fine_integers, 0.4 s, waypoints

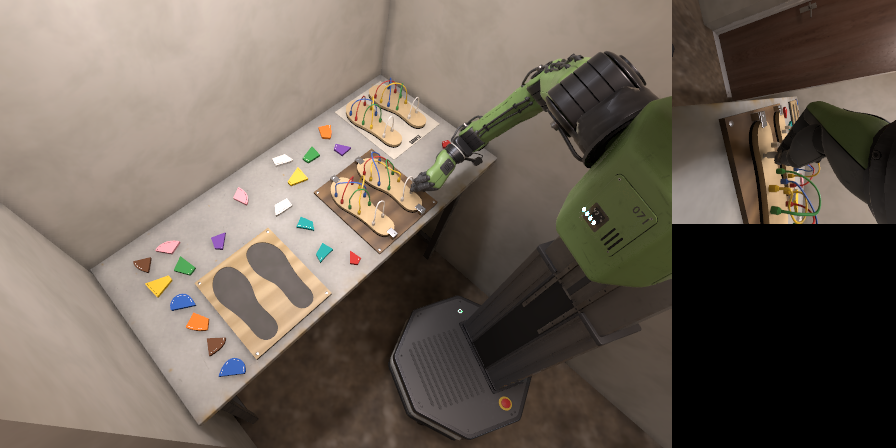R 123 -451 60, 61 -31 -73, 60 78 16, 0, tips 15 39 126, 16 53 126, 6 45 66, -10 42 59. Base. Camera 586 154 1105, -16 -46 -87, -95 32 1
12334,-45107,6000,8407,22401,-1086,0,1521,3899,12566,1623,5349,12610,640,4460,6618,-1016,4214,5884,0,0,0

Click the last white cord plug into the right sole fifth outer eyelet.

12472,-45168,5988,11071,24188,-1067,0,1556,4953,12243,1770,4335,12303,640,4411,6658,-1012,4119,5967,0,0,2
